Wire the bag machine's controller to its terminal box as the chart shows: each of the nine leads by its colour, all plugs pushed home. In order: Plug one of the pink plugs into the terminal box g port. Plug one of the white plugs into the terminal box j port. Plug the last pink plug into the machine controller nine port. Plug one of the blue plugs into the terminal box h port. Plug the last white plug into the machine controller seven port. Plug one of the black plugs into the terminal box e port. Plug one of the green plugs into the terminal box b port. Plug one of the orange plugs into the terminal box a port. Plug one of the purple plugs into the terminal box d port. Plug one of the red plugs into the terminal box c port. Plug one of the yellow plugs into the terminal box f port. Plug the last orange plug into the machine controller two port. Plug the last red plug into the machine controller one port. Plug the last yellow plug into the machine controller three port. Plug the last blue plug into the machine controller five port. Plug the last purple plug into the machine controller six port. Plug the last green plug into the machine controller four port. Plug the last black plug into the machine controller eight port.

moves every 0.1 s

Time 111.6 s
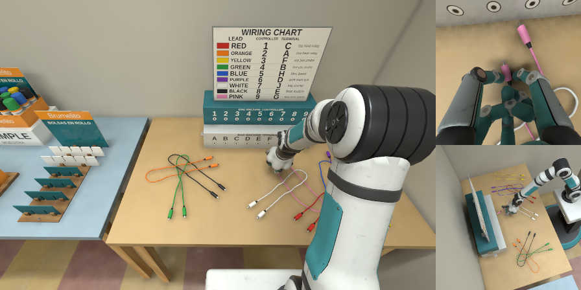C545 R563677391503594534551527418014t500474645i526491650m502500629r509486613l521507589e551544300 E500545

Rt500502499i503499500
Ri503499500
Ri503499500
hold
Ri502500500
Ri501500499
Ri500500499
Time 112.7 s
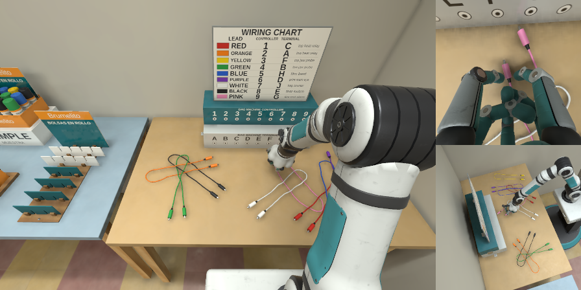C545 R563672390502594535554529421015t500475645i528491647m501497628r509485611l522507587e551542297 E500545

R504482490504490500500m492494489r504497490
R504485491503490500500
R502489493502492500500r504497490
R501494496
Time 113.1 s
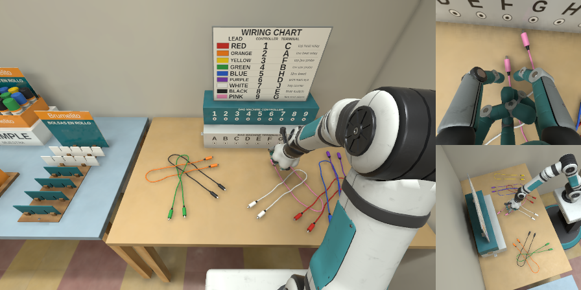C545 R564667387497592539564532430015t500475645i527491647m501496627r509485610l522507586e552539290 E500545

R501498498
hold
Rm492494490
Rr504497490
hold
Rm492494489
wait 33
Rt500496500
hold
hold
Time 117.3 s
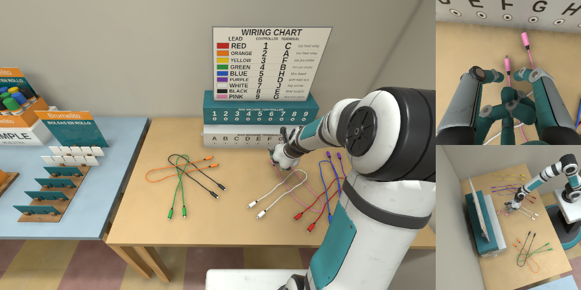C545 R564667386497592539564532430018t500472645i527491647m501495627r510485609l522507586e552539289 E500545

hold
hold
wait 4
R501507503500497499500
R501516508500494498500
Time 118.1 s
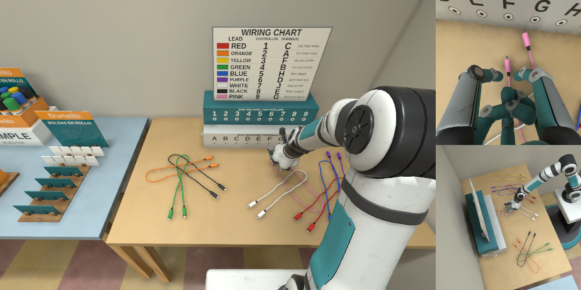C545 R564669388497592539566531432019t500471645i527491647m501495627r510485609l522507586e552540291 E500545

R501522509500493497500
R501522507501494497500
R500518503501497498500
R500512501501500498500
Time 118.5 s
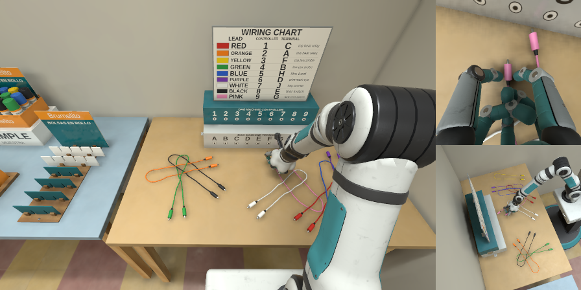C545 R564678390498592539572528437019t500471645i527491647m501495627r510485609l522507586e553544299 E500545

R500505500
R500501499
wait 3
Rt500508500i494502501
hold
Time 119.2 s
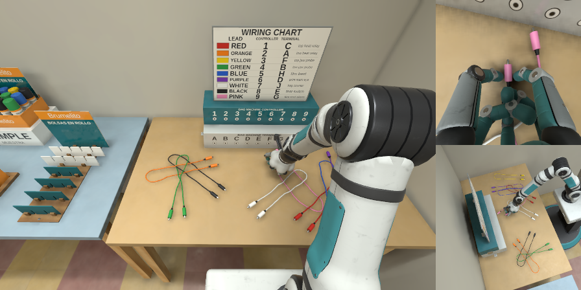C545 R564679391499592539572528436018t500472645i527492647m501495627r510485609l522507586e553544300 E500545

Ri493502500
Rt500502500i491503498
Rt500502498i490503497
Rt500504496i489503496
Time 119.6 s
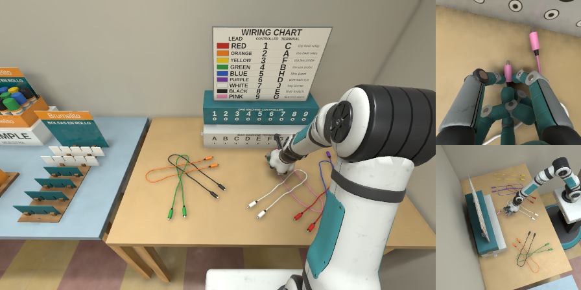C545 R564679391499592540572528437014t500478645i521493648m501495627r510485609l522507586e553544300 E500545

Ri488503495
Rt500504496i487502494
Rt500500498i486501493
Rt500497499i486499493
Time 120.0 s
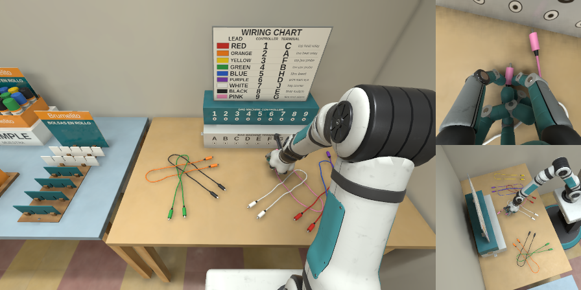C545 R564679391499592540572528437013t500479642i517497646m501495627r510485609l522507586e553544300 E500545

Rt500495499i487496494
Rt500496499i491493496
R500500498500500500500t500499498i499491501
Rt500501499i507491505
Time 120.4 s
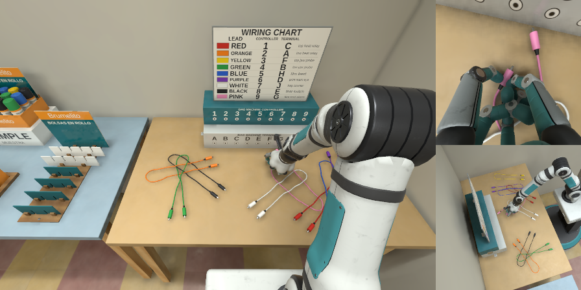C545 R564679390499592540572528436018t500472642i509494642m501495627r510485609l522507586e553544300 E500545

R501499499i513493506
R501499500
R501499500
R501498499t500502499i499506499
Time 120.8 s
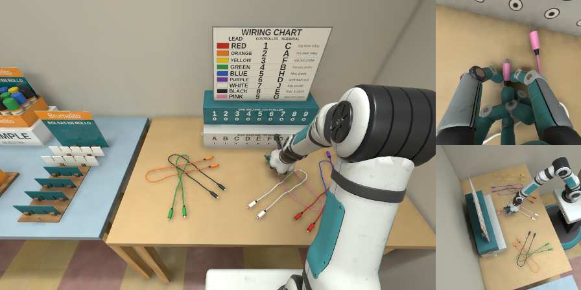C545 R564679390499592540572528436018t500472641i521489648m501495627r510485609l522507586e553544300 E500545

R501497499t500500499i494511497
R500496499i493513496
R500494499i497504498
R500492499i500497501
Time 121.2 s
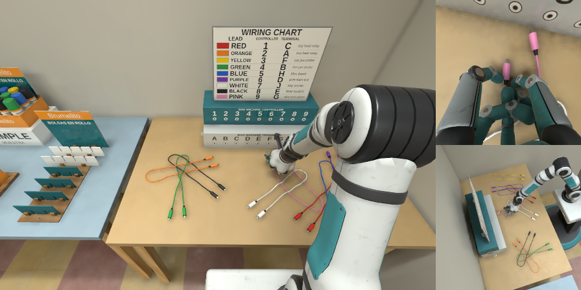C545 R564677390499592540572528437018t500472640i516500645m501495627r510485609l522507586e553544299 E500545

R501487499i502494502
R501485499
hold
R500497500
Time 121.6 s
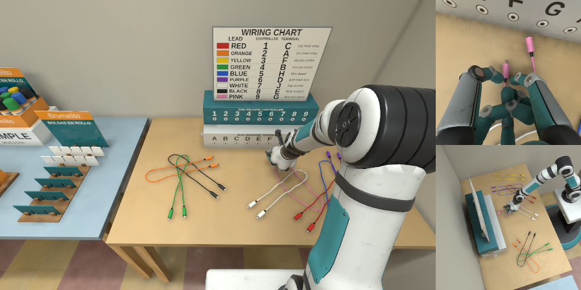C545 R564673390499592540572528437018t500472640i517495647m501495627r510485609l522507586e552542296 E500545

hold
hold
hold
R501499499
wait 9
Rt500497500i506498499m494498500r499503507
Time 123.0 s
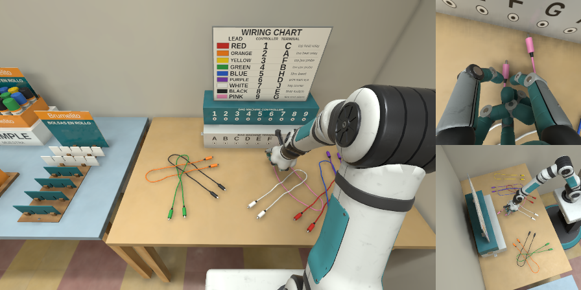C545 R564673391499592540572528436018t500472640i517495647m501495627r510485609l522507586e552542296 E500545

Rt500496501i506498500m504511510r496507512
Ri506498499
Rt500498501i506498499m506511509r496508511
Rt500498502i507498500m507510508r495508511
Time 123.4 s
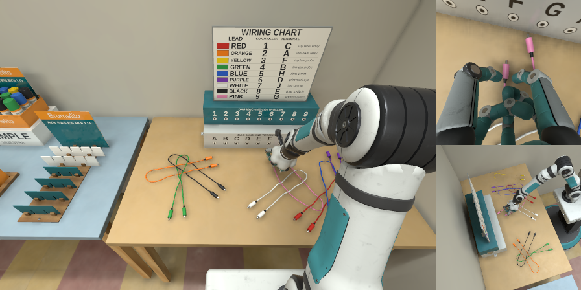C545 R564673391499592540572528436016t500469641i523493646m504505636r506491621l520507592e552542296 E500545

Ri508497500m507510506r494509510
Rt500497502i509497501m506509504r494509510
Rt500497502i509497501m506508503r493509509
Rt500497502m506509503r493510509
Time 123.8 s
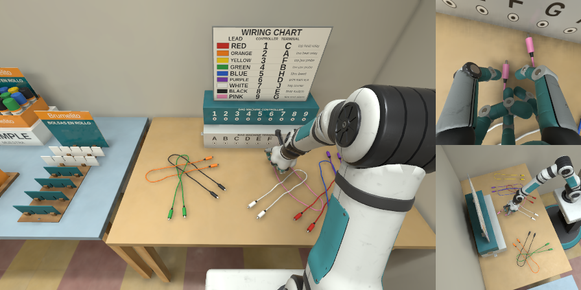C545 R564673391499592540572528436021t500466644i533489646m511516643r499501633l520507593e552542296 E500545

Rt500496502m506509502r493510508
Rt500497502m506509502r493510506
Rm506509502r493509505
R500498499500500499500m506508502r494509504
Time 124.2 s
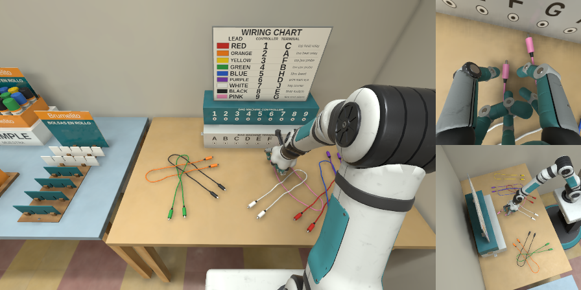C545 R564673391499592540572528437041t500462646i536488647m518526645r491512641l520507593e552542296 E500545

R500490500497498498500r494509503
R500482500495494496500r494509503
R502484498495484493500r494508502
R504491496496475492500r493509502
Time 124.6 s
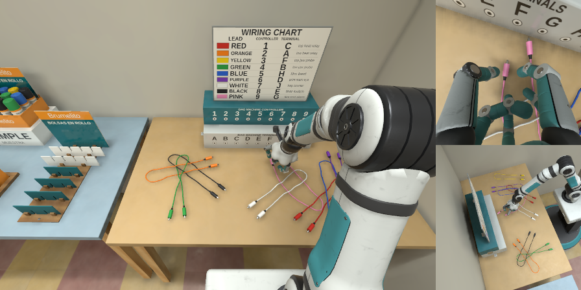C545 R564668390501594534581520445053t500461647i536488647m522531647r484522645l520507593e552541294 E500545

R506495496498470491500r493508502
R507497495500468491500r495507501
R507498495501468491500
R507498495501468490500
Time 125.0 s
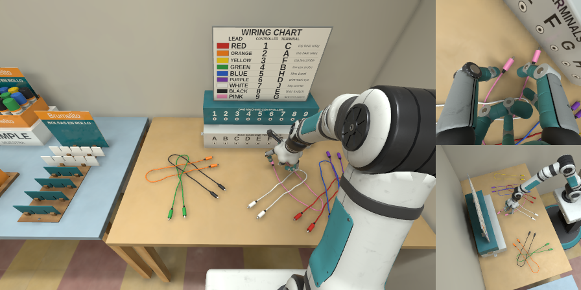C545 R567666389498594533599506488060t500461647i536488647m522531647r478530647l520507593e553540292 E500545

R506498496502472491500
R505498497503477492500
R504498498502483492500
R503498498502489493500
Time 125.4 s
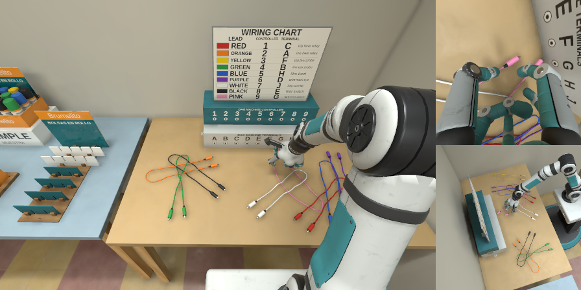C545 R569666388498594535597493523061t500461647i536488647m522531647r477531647l520507593e553540291 E500545

R501499499501495496500
hold
hold
hold
Rt500508503
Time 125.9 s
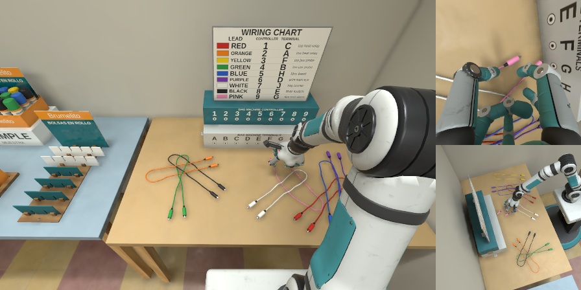C545 R569666388500593536595489528061t500461647i536488647m522531647r477531647l520507593e553540291 E500545

Rt500511501
Rt500518496
Rt500526487
Rt500525487
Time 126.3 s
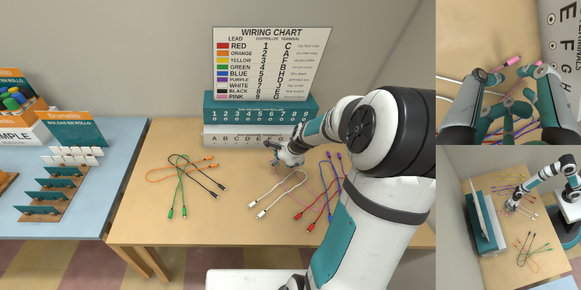C545 R569666388500593536596489528049t500480644i536488647m522531647r477531647l520507593e553540291 E500545

Rt500521488
Rt500517489
Rt500516489
Rt500515489
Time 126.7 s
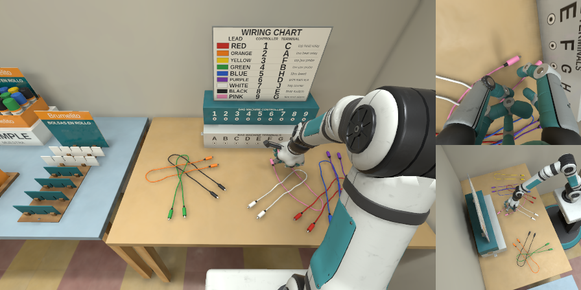C545 R569666388500593536596489528039t500505629i536488647m522531647r477531647l520507593e553540291 E500545

Rt500513488
Rt500513488
Rt500513487
Rt500512486
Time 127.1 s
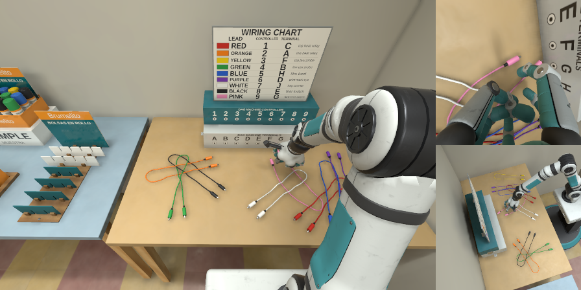C545 R569666388500593536596489528045t500515623i536488647m522531647r477531647l520510589e553540291 E500545

Rt500512484
Rt500511482
Rt500508483
Rt500506487
Rt500506488r505493500
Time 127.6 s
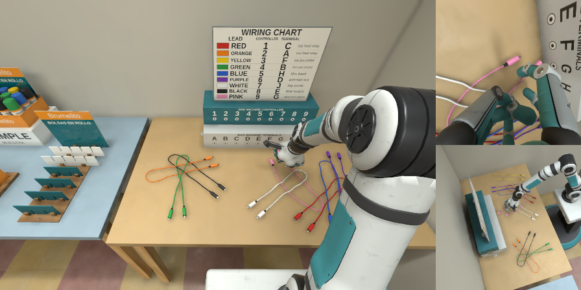C545 R569666388500593536596489528050t500522613i536488647m522531647r477531647l521510587e553540291 E500545

Rt500506488r504495502
Rr507490498
Rt500506487r508488495
Rr508488494
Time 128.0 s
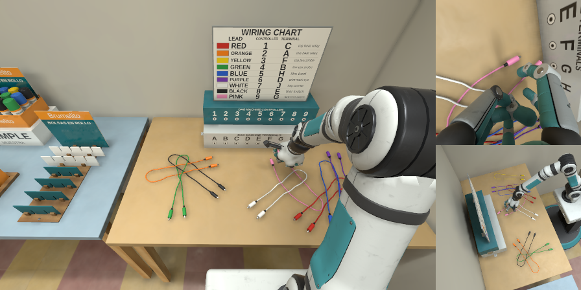C545 R569666388500593536596489528042t500522613i536488647m522531647r484522646l521510586e553540291 E500545

Rr508489494
Rr508489493
Rr508490493
Rr507490492
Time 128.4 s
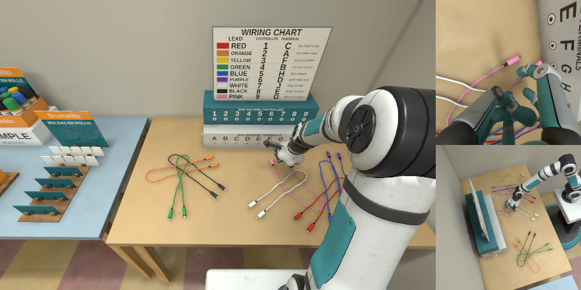C545 R569666388500593536596489528032t500522611i536488647m522531647r493509638l521510586e553540291 E500545

Rr507491491
Rr507491491
Rr506491490
Rr506492490
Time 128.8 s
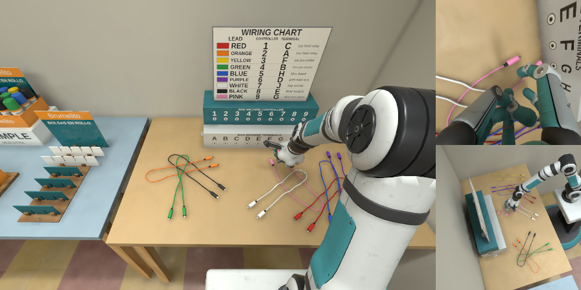C545 R569666388500593536596489528025t500522612i536488647m522531647r500500629l521510585e553540291 E500545

Ri492502500m495493500r506492490
Ri494502501m496495501r506492489
Ri494502501m496495501
Ri494502501m496495501
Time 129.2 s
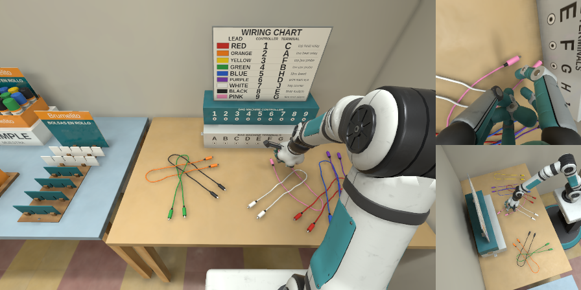C545 R569666388500593536596489528022t500523610i531490647m519526648r501498628l521510585e553540291 E500545

Ri493502500m496494500
Ri492503500m495493500
Ri492503498m495493498
Ri494502499
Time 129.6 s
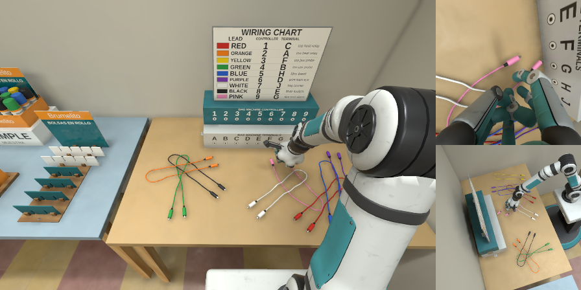C545 R569666388500593536596489528017t500523611i523493648m514520648r502498627l521510585e553540291 E500545

Rm498497499
hold
hold
R494506500
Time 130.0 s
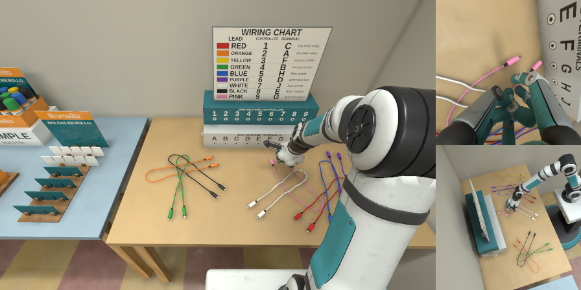C545 R569666388500593536596489528015t500523610i520494647m512517647r502498628l521510585e553540291 E500545

R487514501
R485520502
R486522502
R492518501
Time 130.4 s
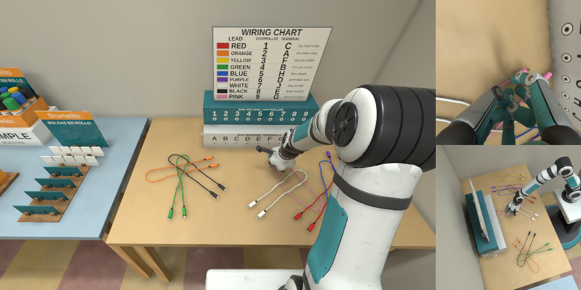C545 R563675389500594535596489528015t500523611i520494647m512517647r502498627l521510585e552542296 E500545

R497512500
R500506499
hold
Rr505492489
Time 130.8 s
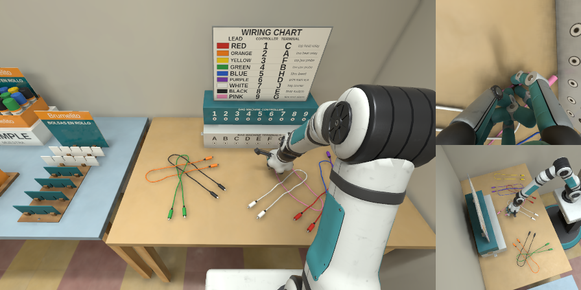C545 R562678389500593536596489528015t500523611i520494647m512517647r502498627l521510585e552543299 E500545

hold
hold
Ri494502500m496494500
hold
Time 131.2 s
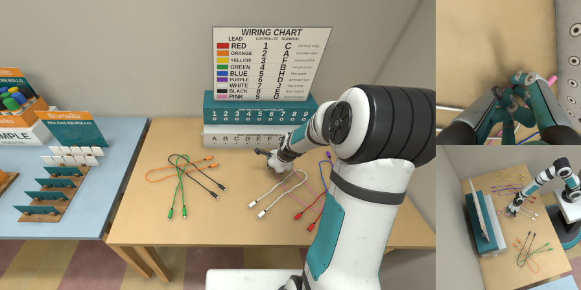C545 R562678389500593536596489528013t500523610i518494647m511515647r502498627l521510585e552543299 E500545

Ri494502500
Ri495502500m497496500
Ri493503499m496494499
Ri493503498m496493498
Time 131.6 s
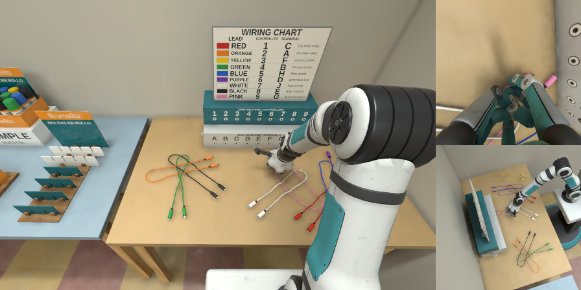C545 R562678389500593536596489528010t500522611i513495648m507512648r502498627l521510584e552543299 E500545

Ri491504497m496491496
Ri492505495m497490495
Ri494507495m500491495
Ri499507497m504493497
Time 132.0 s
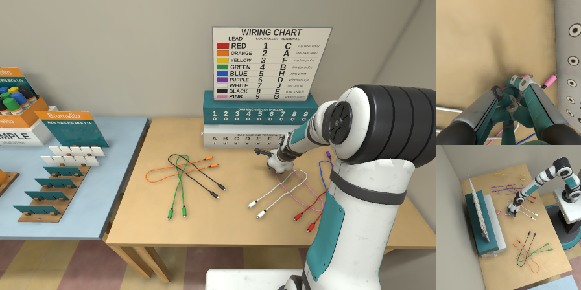C545 R562677389500593536596489528008t500523610i509494647m504509646r502498627l521510584e552543299 E500545

hold
hold
R501497499
R501493500
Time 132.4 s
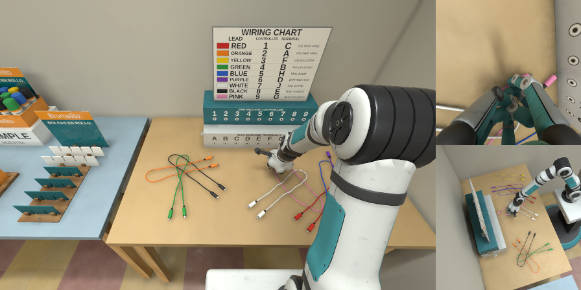C545 R562677389500593536596489528009t500523609i511495647m507510646r502498628l521510585e552543299 E500545

R501489500
R500487499
R500486499
R501486499
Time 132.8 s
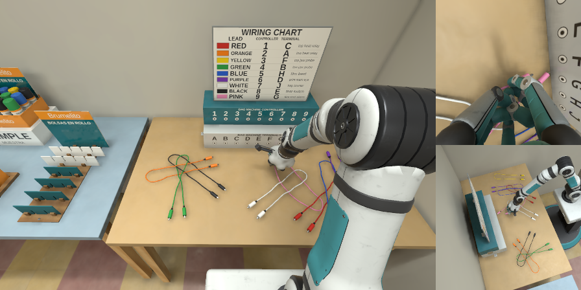C545 R562671389500593536596489528009t500523610i511495647m507510647r502498627l521510585e551542295 E500545

R501491500
hold
hold
hold
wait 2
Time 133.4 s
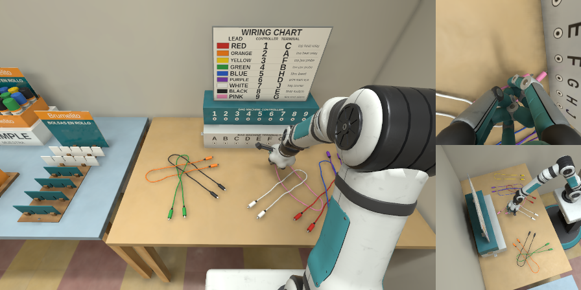C545 R562670389500593536596489528009t500523609i511495647m507510647r502498627l521510584e551541294 E500545

hold
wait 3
R512496503498500499500
R523493508496501499500
R528494515495501500500
